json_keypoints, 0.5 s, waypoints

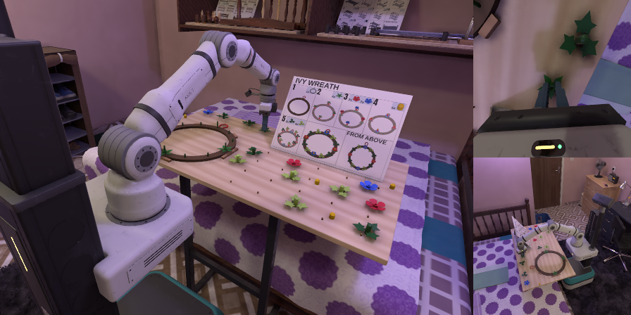R 753 -19 44, 0 0 -100, 95 32 0, 13. Base. Camera -304 -523 506, 75 46 -47, 54 -84 4
{"arm": {"points": [752.6, -18.4, 163.7, 737.4, -23.8, 43.6, 768.2, -13.3, 43.7]}, "base": [0.0, 0.0, 0.000]}

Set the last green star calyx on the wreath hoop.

{"arm": {"points": [732.3, 12.4, 220.4, 720.0, 8.3, 100.4, 745.6, 16.1, 100.5]}, "base": [-0.2, 0.0, 0.000]}
